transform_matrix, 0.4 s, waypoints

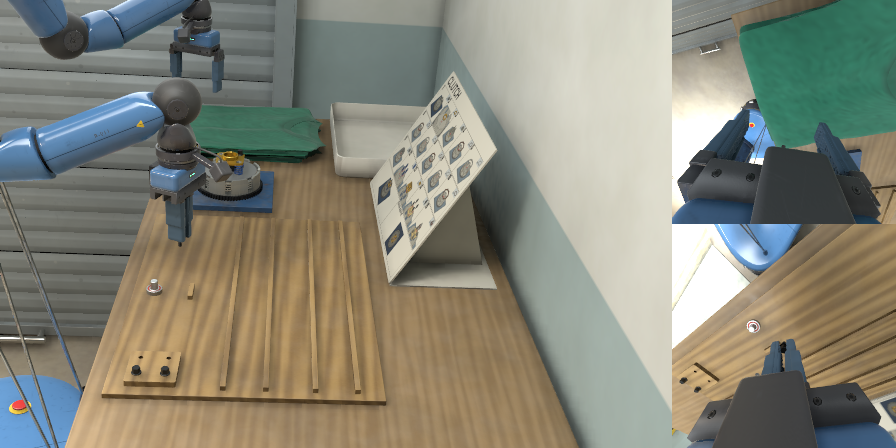R 351 -279 99, 0 -1 -100, 71 71 -1, 9. L 553 352 137, 0 0 -100, 72 -70 0, 94. Base. Camera 43 -1519 777, 38 80 -46, 91 -40 7
right matrix: -0.707 0.708 0.001 0.351 0.708 0.706 -0.012 -0.279 -0.009 -0.008 -1.000 0.099; gripper: 0.009
left matrix: 0.696 0.718 -0.002 0.553 0.718 -0.696 0.003 0.352 0.001 -0.004 -1.000 0.137; gripper: 0.094
base: 0.000 0.000 0.000

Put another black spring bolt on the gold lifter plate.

right matrix: -0.918 0.396 0.001 0.419 0.396 0.918 -0.001 -0.150 -0.001 0.000 -1.000 0.113; gripper: 0.000
left matrix: 0.696 0.718 -0.002 0.553 0.718 -0.696 0.003 0.352 0.000 -0.004 -1.000 0.137
